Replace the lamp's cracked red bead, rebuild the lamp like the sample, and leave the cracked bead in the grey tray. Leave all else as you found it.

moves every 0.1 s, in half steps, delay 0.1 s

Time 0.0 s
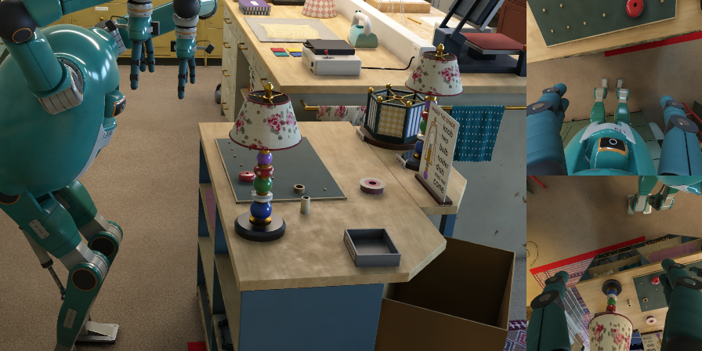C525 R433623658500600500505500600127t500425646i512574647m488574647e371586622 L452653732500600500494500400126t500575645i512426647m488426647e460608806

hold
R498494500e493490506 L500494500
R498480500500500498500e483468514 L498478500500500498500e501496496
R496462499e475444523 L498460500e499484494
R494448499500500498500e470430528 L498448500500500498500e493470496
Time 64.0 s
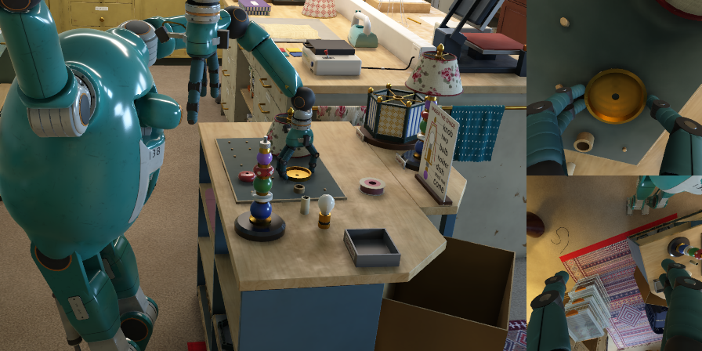C525 R479600544500600500511500599127t500425646i512574647m488574647e406548527 L541715726501600500588500548086t500554645i512451647m488452646e486606741

hold
Lt500499500
Lt500499500
L500486500500516500500
L500468500500538500500t500497500i500502500m500502500
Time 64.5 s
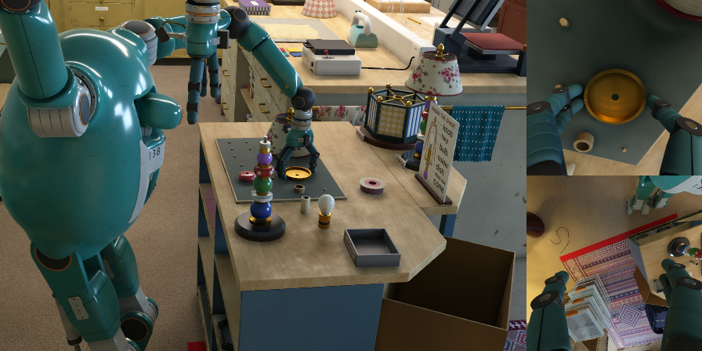C525 R479600544499600500511500599127t500425646i512574647m488574647e406548527 L541715726500600500588500547089t500554645i512448647m488448646e486606741

L497448488500562500500t500489500i500510500m500510500
L490438473499582502500t500488500i500512500m500512500
L485436457499592502500i500512500m500512500
L481440447500596500500t500495500i500512500m500512500
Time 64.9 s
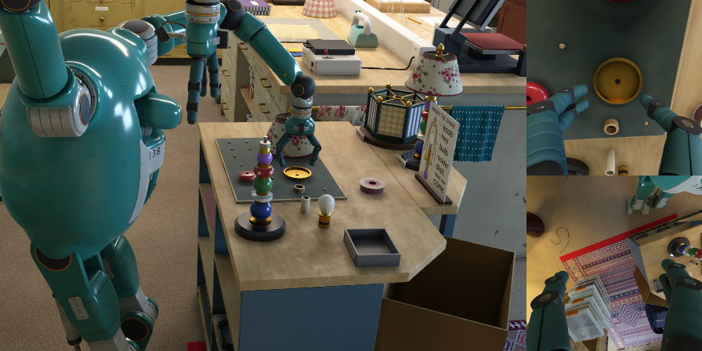C525 R478600544499600500511500599127t500425646i512574647m488574647e406548527 L539701721500600499599500489067t500543645i512458647m488459646e482600745

L480442440500596500500t500496500i500512500m500512500e491466500
L480444440502596501500t500494500i500512500m500512500e495468496
L480444440502596501500t500489500i500505500m500505500e495472496
L480442440499596502500t500488500i500505500m500505500e495476496
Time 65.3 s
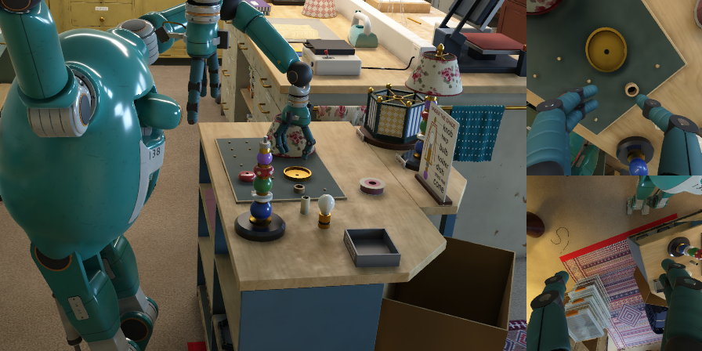C525 R479600544499600500511500599127t500425646i512574647m488574647e406548527 L534689708501600500567500426048t500536645i512471647m488471647e480593745

L480442440499596502500t500499500i500502500m500502500e495476496
L480444440499596502500t500497499i500507499m500507499e499478493
L478444439499596502500t500496500i500502500m500502500e502480490
L478442439500596500500t500494499i500503499m500502499e503480488
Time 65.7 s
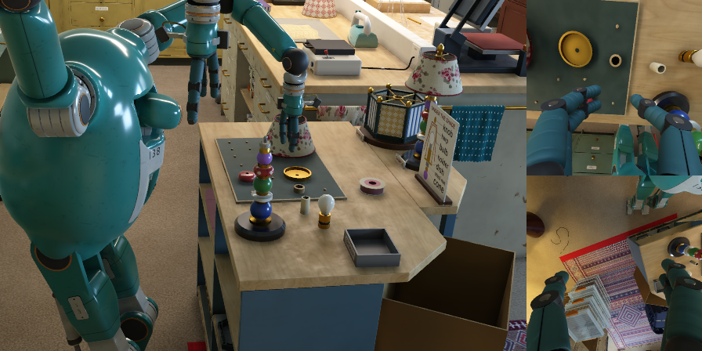C525 R479600544499600500511500599127t500425646i512574647m488574647e406548527 L529676695500600500501500400037t500530645i512476646m488476646e480588743

L478442439500596500500t500500501i500499500m500499500e505478485
L480444440499596502500t500499500i500501500m500501500
L480444440499596502500t500494498i500505499m500505499
L480444440500596500500t500499500i500500501m500499501
